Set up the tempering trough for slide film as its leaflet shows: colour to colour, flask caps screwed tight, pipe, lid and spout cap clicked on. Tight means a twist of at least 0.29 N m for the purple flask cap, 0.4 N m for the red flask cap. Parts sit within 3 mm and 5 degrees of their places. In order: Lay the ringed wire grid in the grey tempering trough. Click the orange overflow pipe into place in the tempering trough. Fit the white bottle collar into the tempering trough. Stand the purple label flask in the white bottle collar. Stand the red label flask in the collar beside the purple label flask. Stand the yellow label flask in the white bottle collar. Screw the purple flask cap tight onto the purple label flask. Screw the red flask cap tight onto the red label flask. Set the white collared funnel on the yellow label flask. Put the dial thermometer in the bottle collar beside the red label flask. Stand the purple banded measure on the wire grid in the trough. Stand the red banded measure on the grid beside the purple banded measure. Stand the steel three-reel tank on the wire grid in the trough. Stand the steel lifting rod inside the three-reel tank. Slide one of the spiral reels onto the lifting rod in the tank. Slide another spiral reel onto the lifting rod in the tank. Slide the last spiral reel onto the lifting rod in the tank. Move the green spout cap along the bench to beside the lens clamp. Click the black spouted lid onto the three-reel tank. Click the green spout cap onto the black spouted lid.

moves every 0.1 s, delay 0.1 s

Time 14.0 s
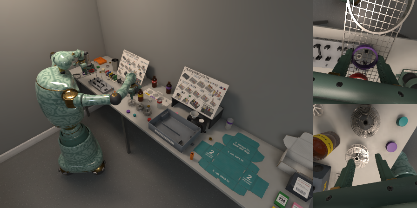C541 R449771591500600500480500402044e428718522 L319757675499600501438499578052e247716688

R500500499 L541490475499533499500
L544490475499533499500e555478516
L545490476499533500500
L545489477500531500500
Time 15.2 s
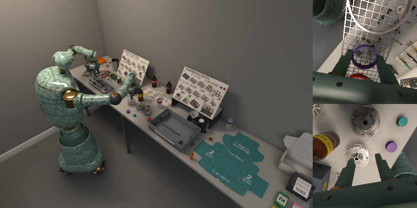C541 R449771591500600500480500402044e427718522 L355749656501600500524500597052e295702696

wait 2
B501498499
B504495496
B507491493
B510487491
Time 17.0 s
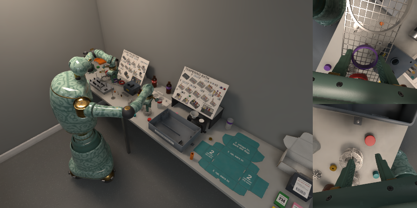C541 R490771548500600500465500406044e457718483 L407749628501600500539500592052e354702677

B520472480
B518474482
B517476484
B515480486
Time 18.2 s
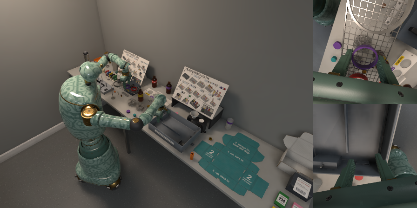C541 R511771518500600500455500411044e472718457 L437749606501600500548500588052e390702660

B509492493
B512490492
B514489490
B515488489
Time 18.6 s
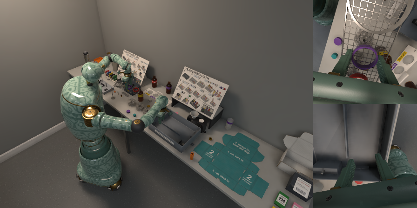C541 R515771513500600500454500411044e475718453 L443749602501600500550500587052e397702658

B517486487
B519484486
B521483485
B522482484
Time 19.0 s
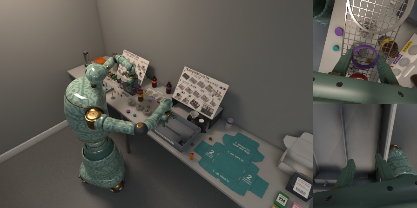C541 R523771504500600500451500413044e481718445 L454749595501600500553500585052e410702652

B523481483
B524481482
B524481482
B524480482
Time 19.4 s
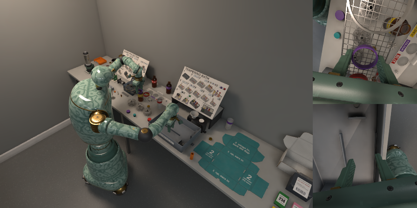C541 R533771491500600500446500416044e488718434 L468749586501600500557500582052e427702645

B525479482
B524480482
B524481483
B524481483
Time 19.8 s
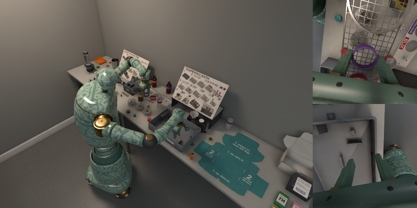C541 R543771476500600500442500419044e495718422 L484749574500600500561500579052e446702635

B523481484
B521482484
B520484485
B518485486
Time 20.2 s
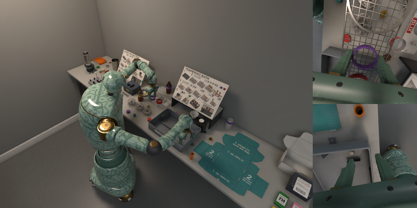C541 R552771462500600500438500421044e501718410 L497749563500600500565500576052e462702626

B517486488
B515488489
B513490490
B511491492
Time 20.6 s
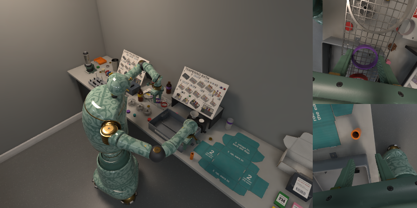C541 R558771451500600500435500424044e506718402 L507749554500600500568500574052e474702618

B509493494
B506495496
B503497497
hold
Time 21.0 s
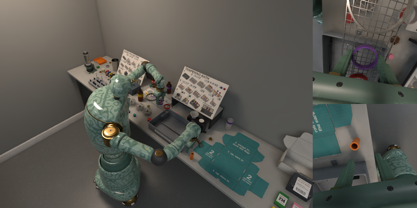C541 R561771445500600500434500425044e508718397 L512749549500600500569500572052e481702614

hold
hold
hold
hold
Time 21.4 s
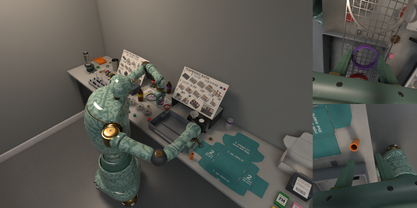C541 R561771445500600500434500425044e508718396 L512749549501600500569500572052e481702614

R508506503 L499508491
R517512506 L499518481
R519513506 L499528471
R514509504 L499532467
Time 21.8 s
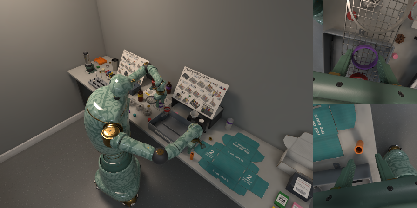C541 R566774447500600500434500425044e509719400 L513754544501600500569500572052e484703612

R507504502 L498530468
L498525473
L498518480
L499513486
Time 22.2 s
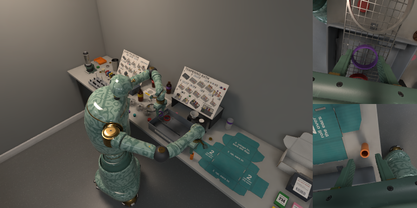C541 R569776447500600500434500425044e511720404 L512767532500600500569500572052e495709603

L499506492
hold
L499499500
hold
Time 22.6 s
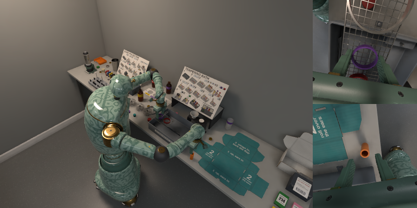C541 R569776447500600500434500425044e511720404 L512769529501600500569500572052e497711599

hold
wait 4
R499511500
R499523500
R499529500
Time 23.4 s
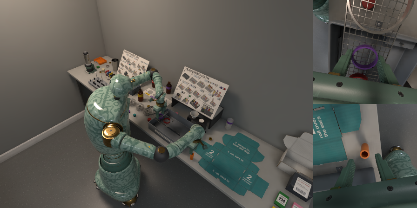C541 R568779447500600500434500425044e511721404 L512769529501600500569500572052e497711600

R500527500
R500523500
R499518500
R499510500
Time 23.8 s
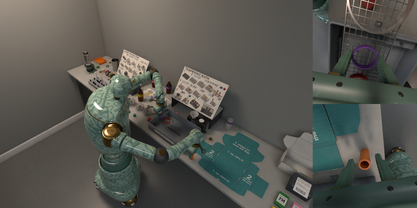C541 R569790447500600500434500425044e510727405 L512769529501600500569500572052e497711600

hold
R500499500499500500500
hold
hold
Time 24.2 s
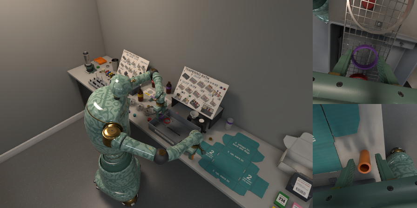C541 R569792447500600499434499425044e510728405 L512769529501600500569500572052e497711600

L504500493
L509500486
L514501479
L517501474500499500500
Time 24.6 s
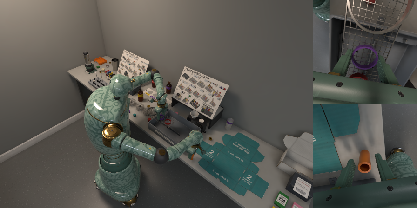C541 R569791447500600499434499425044e511728406 L515770525500600500569500572052e499711597

L518501471
L518501471
L517502472
L516502474
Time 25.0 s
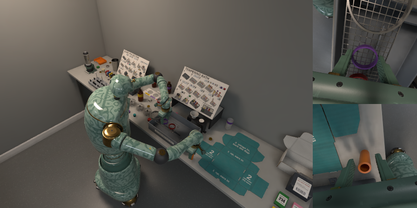C541 R569791447500600499434499425044e511728406 L523771514500600500569500573052e506711585

L514502479
L511503483
L507503488
L504504493e502508494
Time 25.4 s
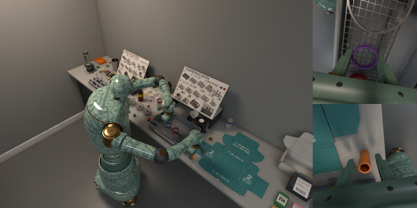C541 R569791447500600499434499425044e511728406 L528772505500600500569500573052e510712575

L502511497500499500500
L500519499
L499525500500500500500
L499525501
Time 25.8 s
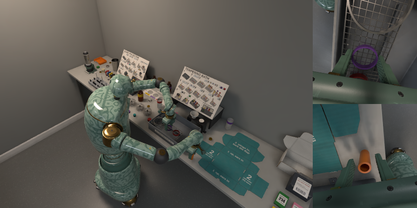C541 R569791447500600499434499425044e510728406 L529778504500600500568500573052e511717573

L499521500
L499516500
L499512500
L499510500
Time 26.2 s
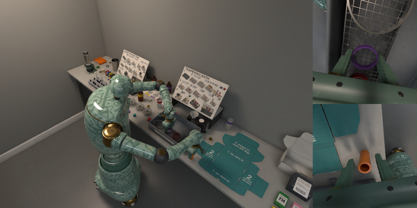C541 R569791447500600499434499425044e510728406 L529787504500600500568500573052e510723573

L499509500
L499508500
L499508500
L500508500
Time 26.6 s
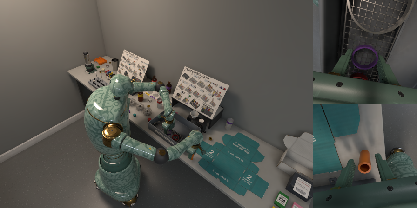C541 R569791447500600499434499425044e510728406 L529791504500600500568500573052e510726573

L500505500
hold
hold
L501500501
L503499501
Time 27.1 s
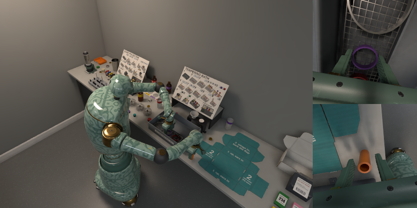C541 R569791447500600499434499425044e510728406 L529793504500600501568499573052e510727572

L505499500
L505498500
hold
hold
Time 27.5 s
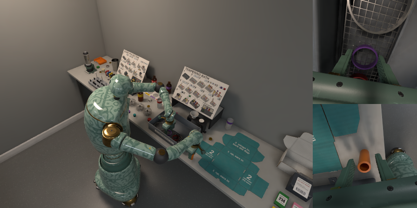C541 R568791447500600499434499425044e510728406 L530793504499600500569500573052e510727572

L502498500
L499498500
L498499500
L496499500
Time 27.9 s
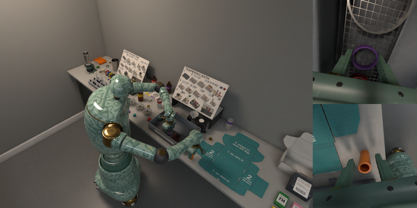C541 R569791447500600499434499425044e510728406 L530792504500600500568500573052e510727572

hold
hold
hold
R499499500500500500460 L500500500500500500515
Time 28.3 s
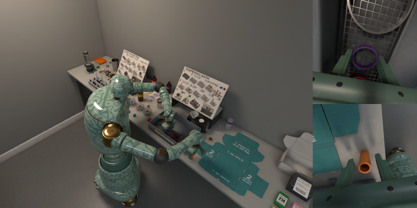C541 R569791447500600499434499425044e511728406 L529793504500600500568500573052e510727573

R499499500500500500460
R499499500500500500471
L499499500
R500497500 L499497500
R500485500 L499484502
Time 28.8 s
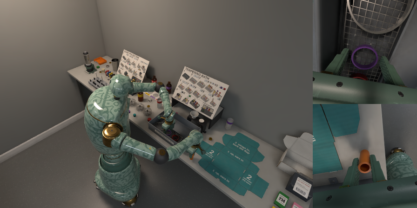C541 R568791447500600499434499425023e510728405 L529793504500600500568500573067e510727573

R499470501 L499471507500501500500
R497456506 L497467523500508500500
R494449512e502475501 L494471541500514500500
R490451523 L493480554500518500500
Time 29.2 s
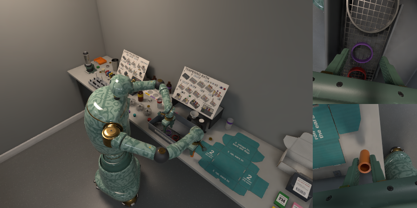C541 R568781448500600499434500425023e511722405 L528783508500600500571500570067e509721577

R486458534 L493486559500520500500
R483471544500501500500 L492490561501520501500e468503551
R481486548 L492490561501520501500
R482508546500501501500 L493490562501520501500
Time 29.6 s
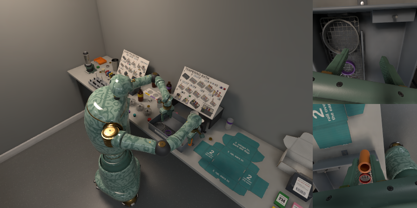C541 R563763461500600499433500426023e513713410 L525776531501600500587500549067e498719598

R485525538 L493490561501520500500
R490537523501501500500 L492491561501521500500
R496536510 L492491560501520501500
R499530502 L492490561501520501500
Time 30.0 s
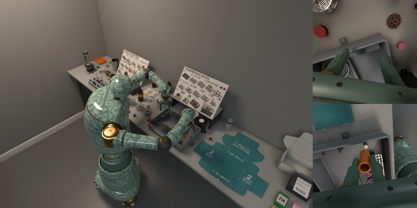C541 R557771477499600499432499426023e515718419 L523772556501600500598499521067e481719615

R500521500 L492490562501520500500
R499511500e499511500 L492490562500520500500
L493489561500520500500
R500500499 L493489559501520501500
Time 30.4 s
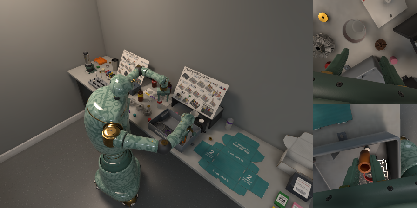C541 R557781478500600500432500427023e515725419 L519768582500600500600500493067e462718626

L492490560501520501500
L492490560501520500500
R499499500 L493490560501520500500
L493491560501521500500
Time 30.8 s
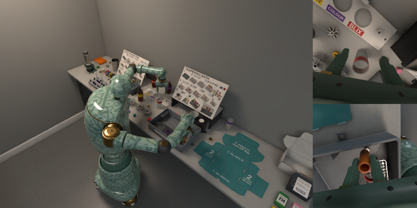C541 R557781477500600500432500427023e514725419 L516764607500600500594500465067e448716629

L493493557500521500500
L493500551500519500500
L495507541501516500500
L497513525501510500500
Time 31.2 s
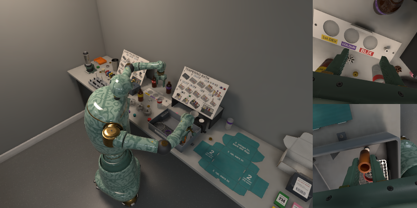C541 R557781477500600500432500427023e514725419 L513761630500600500579500439067e442715630

L499515511501505500500
L500511503
hold
hold
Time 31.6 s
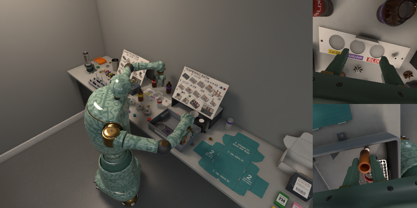C541 R557781477500600500432500427023e514725419 L512767637499600501573501432067e441715630

hold
L500499499500501499529
hold
L499499500500500500500
hold
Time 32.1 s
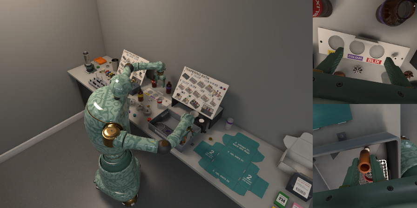C541 R557781477500600500432500427023e514725419 L513767637500600501572500431096e441715630

L500507499
L501521499
L501535498
L502543498
